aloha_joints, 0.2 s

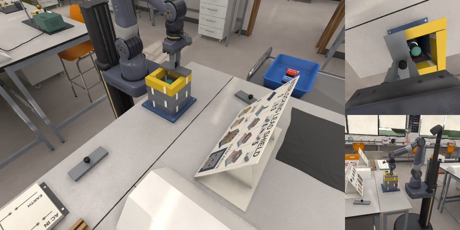R joints 1 5 106 0 70 -1, 365 -5 201, 0 -1 -100, 1 -100 1, 28. Torso joints 560. Base. Camera 820 -595 644, -44 54 -72, 79 61 -3
[0.014, 0.086, 1.842, -0.006, 1.218, -0.024, 0.26, 0.560, 0.000, 0.000, 0.000]

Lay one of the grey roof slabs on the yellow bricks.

[0.014, 0.086, 1.842, -0.006, 1.219, -0.023, 0.37, 0.560, 0.000, 0.000, 0.000]
